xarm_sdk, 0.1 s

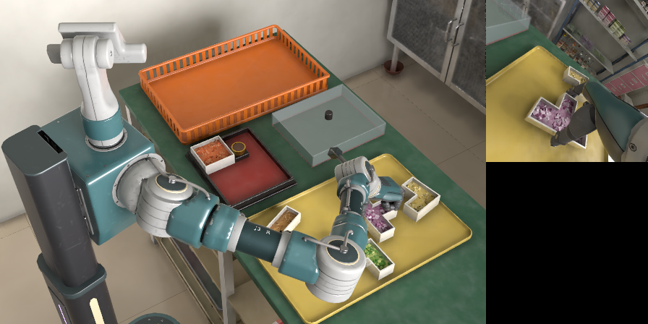R 595 -293 40, 0 0 -100, 98 -21 0, 95, tips 15 -7 125, 24 103 125, 6 103 125, -10 40 66, -21 39 59. Base. Camera -368 -899 1338, 46 53 -72, 74 -67 -2
arm.set_servo_cartesian([595.1, -293.5, 39.9, -180.0, -0.3, 77.7])
arm.set_gripper_position(840)
arm.move_thumb(15.2, -6.8, 124.5)
arm.move_index(23.5, 102.9, 125.3)
arm.move_middle(6.0, 103.2, 125.2)
arm.move_ring(-10.2, 40.5, 65.7)
arm.move_little(-21.2, 38.9, 59.3)
base.move(0.0, 0.0, 0.0)

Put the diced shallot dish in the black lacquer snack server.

arm.set_servo_cartesian([594.9, -293.7, 37.1, -180.0, -0.3, 77.7])
arm.set_gripper_position(771)
arm.move_thumb(15.2, -2.8, 124.5)
arm.move_index(23.6, 103.9, 125.3)
arm.move_middle(6.0, 92.2, 125.2)
arm.move_ring(-10.3, 40.4, 65.7)
arm.move_little(-21.5, 38.8, 59.4)
base.move(0.0, -0.1, 0.0)
